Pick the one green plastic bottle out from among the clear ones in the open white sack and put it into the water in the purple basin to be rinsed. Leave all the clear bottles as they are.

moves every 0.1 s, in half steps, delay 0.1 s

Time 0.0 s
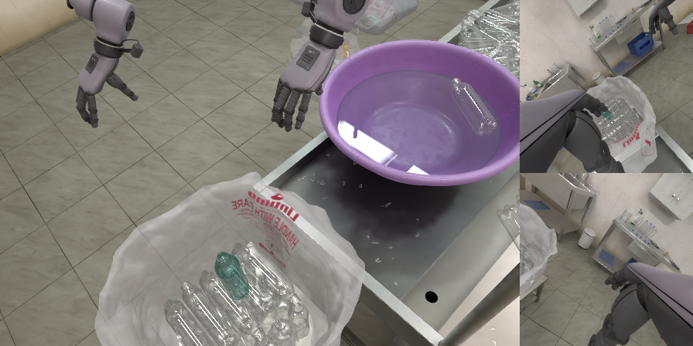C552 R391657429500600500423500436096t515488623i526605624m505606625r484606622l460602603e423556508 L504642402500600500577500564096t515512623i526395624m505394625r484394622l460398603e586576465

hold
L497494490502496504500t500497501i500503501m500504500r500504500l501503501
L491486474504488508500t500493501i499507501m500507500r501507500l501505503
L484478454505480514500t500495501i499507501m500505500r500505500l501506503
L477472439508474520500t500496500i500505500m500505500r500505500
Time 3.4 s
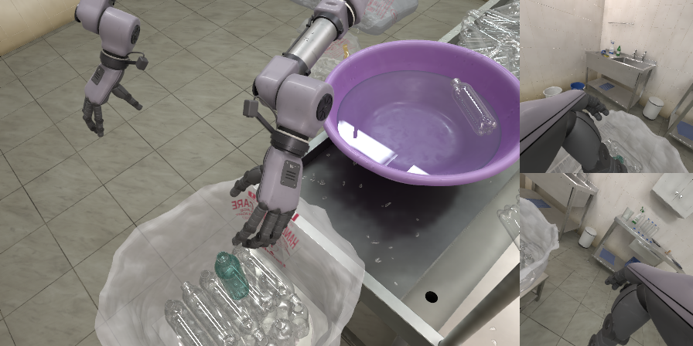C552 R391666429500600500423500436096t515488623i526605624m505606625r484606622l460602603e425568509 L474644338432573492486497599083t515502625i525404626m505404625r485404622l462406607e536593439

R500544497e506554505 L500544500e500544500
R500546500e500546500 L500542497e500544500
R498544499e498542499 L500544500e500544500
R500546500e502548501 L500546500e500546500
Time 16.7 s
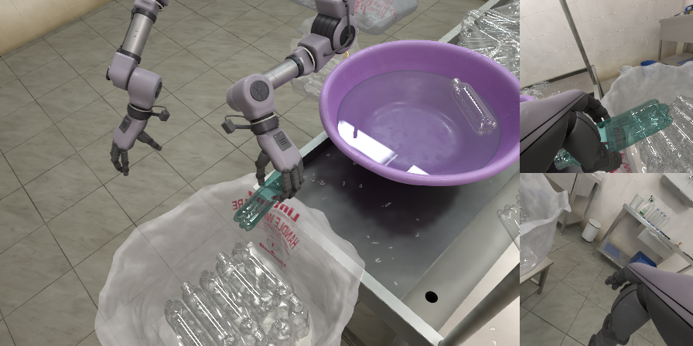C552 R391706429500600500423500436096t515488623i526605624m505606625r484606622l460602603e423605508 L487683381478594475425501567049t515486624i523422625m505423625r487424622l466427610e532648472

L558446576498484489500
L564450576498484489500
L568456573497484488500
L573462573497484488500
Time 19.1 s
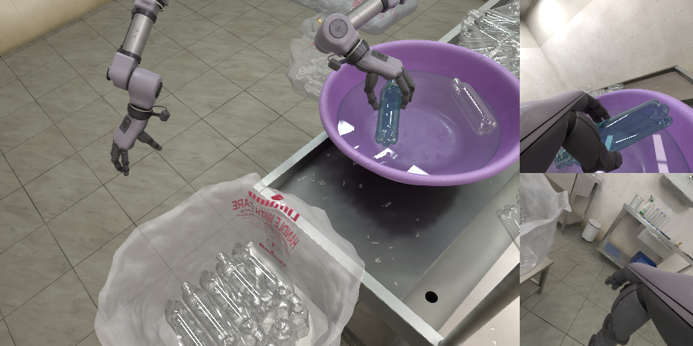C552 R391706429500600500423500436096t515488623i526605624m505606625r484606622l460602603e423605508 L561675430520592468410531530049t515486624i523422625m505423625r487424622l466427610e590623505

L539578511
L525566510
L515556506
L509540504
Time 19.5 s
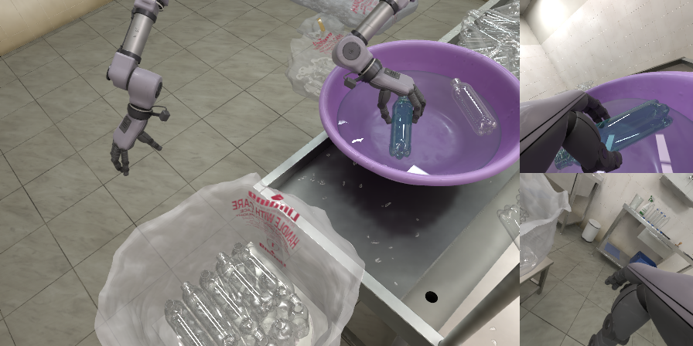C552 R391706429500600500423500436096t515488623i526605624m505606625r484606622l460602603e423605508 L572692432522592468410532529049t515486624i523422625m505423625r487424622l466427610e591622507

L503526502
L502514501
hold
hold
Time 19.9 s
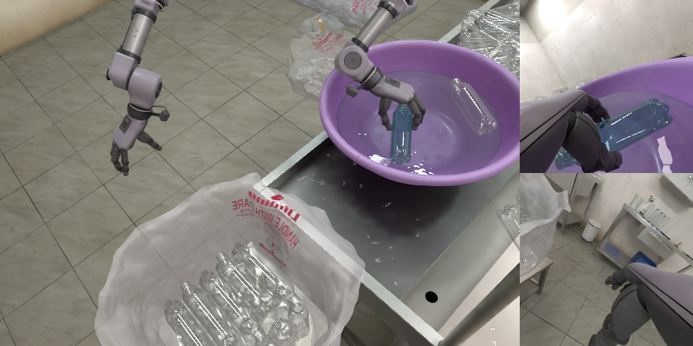C552 R391706429500600500423500436096t515488623i526605624m505606625r484606622l460602603e423605508 L574699433522592468410531529049t515486624i523422625m505423625r487424622l466427610e589624507

hold
Lt500496500i500502500m500501500
Lt500501500i500501500m500501500r500501500
Li500499500m500499500r500499500l500499500
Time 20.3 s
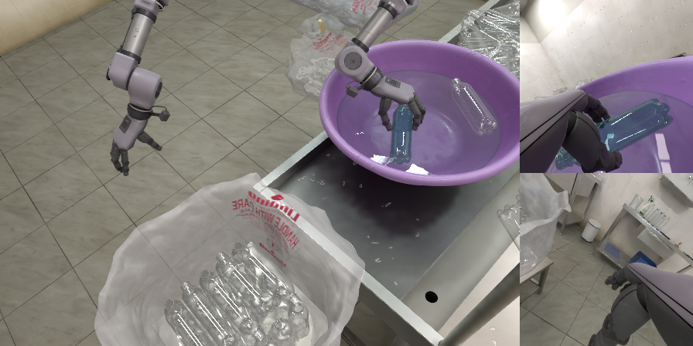C552 R391706429500600500423500436096t515488623i526605624m505606625r484606622l460602603e423605508 L574699433522592468410531529049t515487624i523422625m505423625r487424622l466427610e589624507

hold
Lt500501500i500498500m500498500r500498500l500498500
Li500498500m500498500r500498500l500498500
Lt500505500i500495500m500495500r500495500l499495500
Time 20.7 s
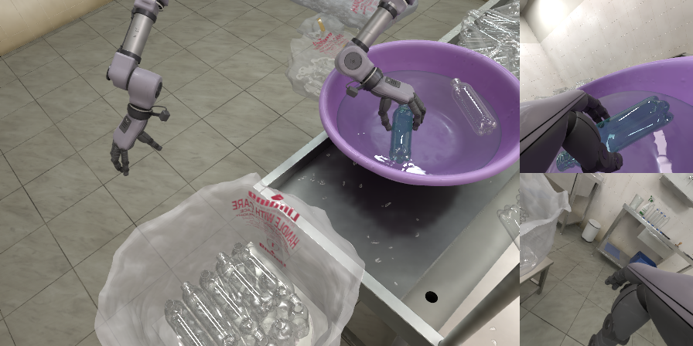C552 R391706429500600500423500436096t515488623i526605624m505606625r484606622l460602603e423605508 L574699433522592468410531529052t515488624i523421625m505422625r487423622l466426610e589624507

Lt500507500i501492500m500491500r499489500l498488500
Lm500491500r499490500l498488500
Lt500503500
Lm500498500
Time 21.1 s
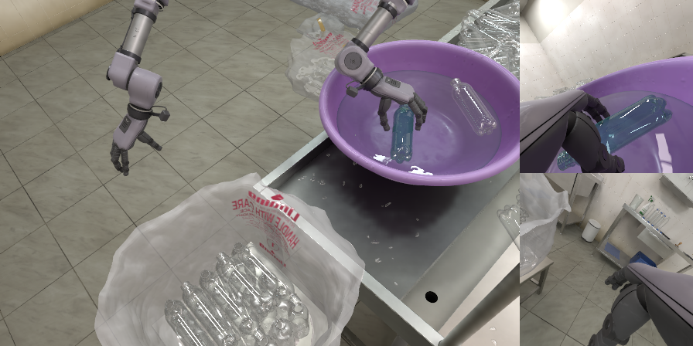C552 R391706429500600500423500436096t515488623i526605624m505606625r484606622l460602603e423605508 L574699433522592468410531529066t515495624i524413625m505413625r486413622l464414610e589624507

Li500499500l500499500
L499492502t500502500i500497500m500497500r500497500l499496499
L498480503t500505500i501494500m500494500r499494500l499494498
L496462505t500506500i501493500m500493500r499493500l499494498
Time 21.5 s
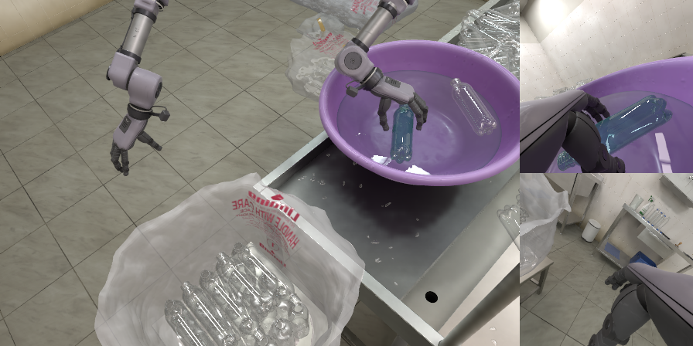C552 R391706429500600500423500436096t515488623i526605624m505606625r484606622l460602603e423605508 L574698433522592468410531529070t515496624i524411625m505411625r485411622l463411609e589624508

L495444506
L494424508
L493408513
L492398514
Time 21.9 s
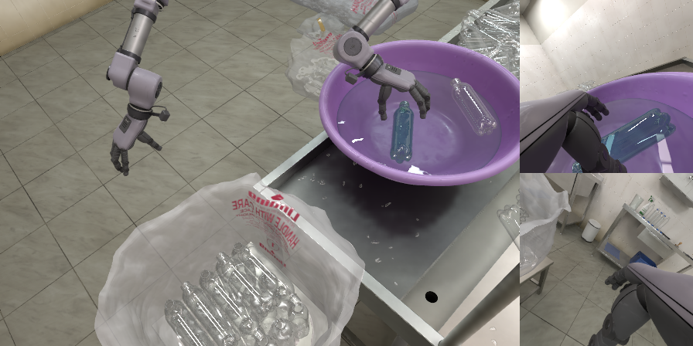C552 R391706429500600500423500436096t515488623i526605624m505606625r484606622l460602603e423605508 L573687434521592468410531529083t515502624i525404625m505404625r485404622l462406607e593619508

L491392513
L492404511
L493420510
L495446506
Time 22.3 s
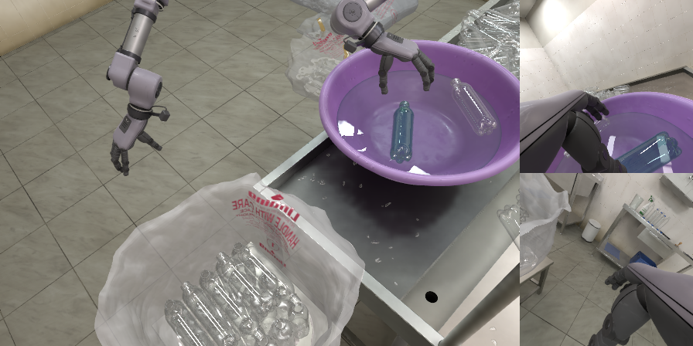C552 R391706429500600500423500436096t515488623i526605624m505606625r484606622l460602603e423605508 L571666437521592468410531529083t515502624i525404625m505404625r485404622l462406607e601610506

L498476503
hold
hold
hold
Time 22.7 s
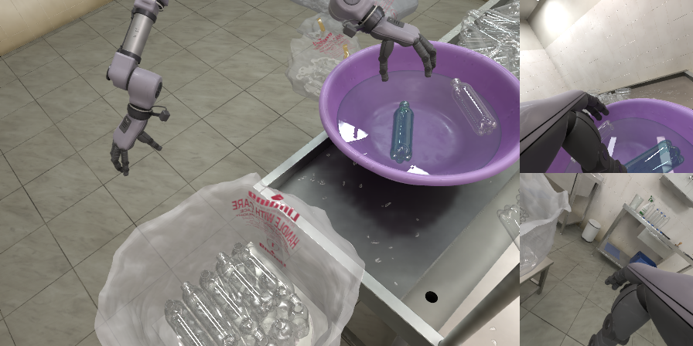C552 R391706429500600500423500436096t515488623i526605624m505606625r484606622l460602603e423605508 L570659438522592468410531529083t515502624i525404625m505404625r485404622l462406607e603608505

hold
hold
hold
hold
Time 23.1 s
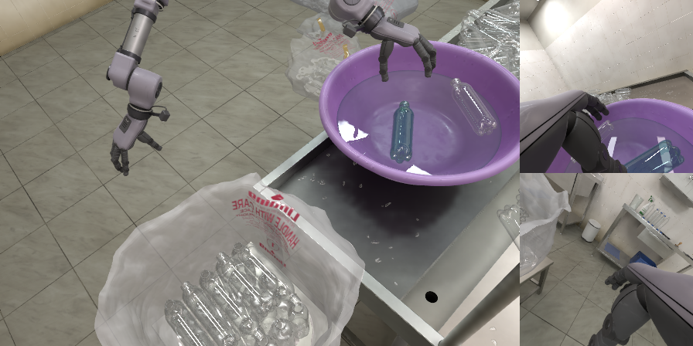C552 R391706429500600500423500436096t515488623i526605624m505606625r484606622l460602603e423605508 L570659438522592468410531529083t515502624i525404625m505404625r485404622l462406607e603608505

hold
hold
hold
hold
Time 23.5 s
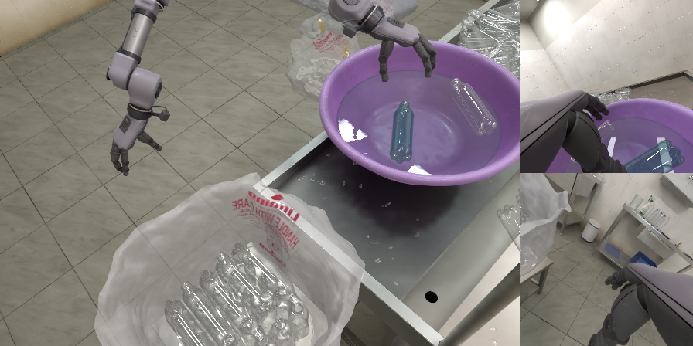C552 R391706429500600500423500436096t515488623i526605624m505606625r484606622l460602603e423605508 L570659438522592468410531529083t515502624i525404625m505404625r485404622l462406607e603608505

hold
hold
hold
hold
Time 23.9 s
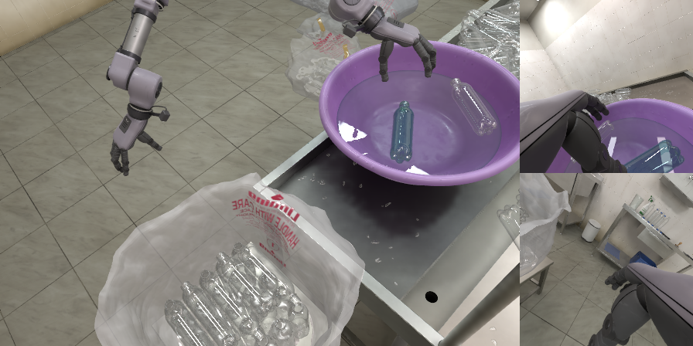C552 R391706429500600500423500436096t515488623i526605624m505606625r484606622l460602603e423605508 L570659438522592468410531529083t515502624i525404625m505404625r485404622l462406607e603608505

done
